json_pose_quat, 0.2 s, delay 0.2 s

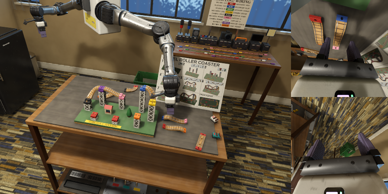R 385 -340 207, 0 0 -100, 0 -100 0, 94. L -26 849 90, -11 10 -99, -70 -72 0, 48. Base. Camera 604 1459 782, -48 -66 -58, -83 55 6
{"right": {"position": [0.385, -0.340, 0.207], "rotation": [0.000, 1.000, 0.000, 0.000], "gripper": 0.094}, "left": {"position": [-0.026, 0.849, 0.090], "rotation": [0.027, -0.924, 0.374, 0.072], "gripper": 0.048}, "base": [0.000, 0.000, 0.000]}

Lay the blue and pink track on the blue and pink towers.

{"right": {"position": [0.385, -0.339, 0.208]}, "left": {"position": [-0.033, 0.858, 0.058], "rotation": [0.033, -0.924, 0.374, 0.080]}}
